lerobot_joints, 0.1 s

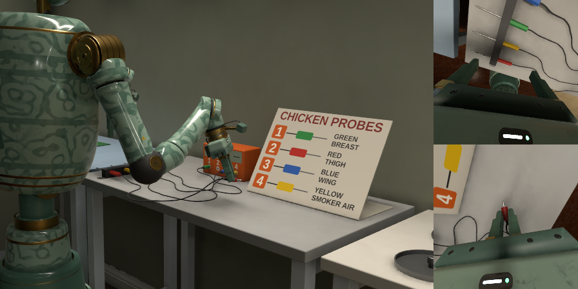R joints 8 23 8 117 64 -146 117, 388 -422 84, 15 -31 -94, -89 -45 0, 11. L joints 90 27 -98 109 112 -98 113, 405 79 152, 0 1 -100, 0 -100 -1, 110. Torso joints 379. Base. Camera -872 -1364 461, 77 61 -17, 62 -78 1
{"right_j1.pos": 7.7, "right_j2.pos": 23.0, "right_j3.pos": 7.7, "right_j4.pos": 117.5, "right_j5.pos": 64.5, "right_j6.pos": -145.5, "right_j7.pos": 117.2, "right_grip.pos": 10, "left_j1.pos": 89.6, "left_j2.pos": 26.7, "left_j3.pos": -98.3, "left_j4.pos": 108.7, "left_j5.pos": 112.0, "left_j6.pos": -98.3, "left_j7.pos": 113.1, "left_grip.pos": 100, "t1.pos": 379.5, "forward.pos": 0.0, "left.pos": 0.0, "turn_left.pos": 0.0}

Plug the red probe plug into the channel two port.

{"right_j1.pos": 12.7, "right_j2.pos": 22.4, "right_j3.pos": 0.0, "right_j4.pos": 115.3, "right_j5.pos": 63.4, "right_j6.pos": -143.3, "right_j7.pos": 113.2, "right_grip.pos": 0, "left_j1.pos": 89.6, "left_j2.pos": 26.7, "left_j3.pos": -98.2, "left_j4.pos": 108.8, "left_j5.pos": 112.0, "left_j6.pos": -98.4, "left_j7.pos": 113.1, "left_grip.pos": 100, "t1.pos": 378.9, "forward.pos": 0.0, "left.pos": 0.0, "turn_left.pos": 0.0}
